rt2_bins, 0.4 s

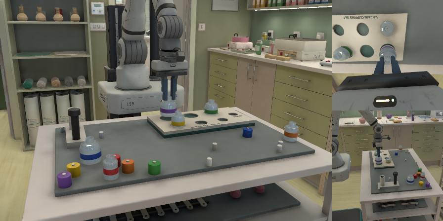R 418 29 109, -1 0 -100, 8 -100 0, 19. Base. Camera 1320 -330 351, -89 35 -29, 36 93 1

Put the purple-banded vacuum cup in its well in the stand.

0 128 128 119 128 128 128 219 128 128 128
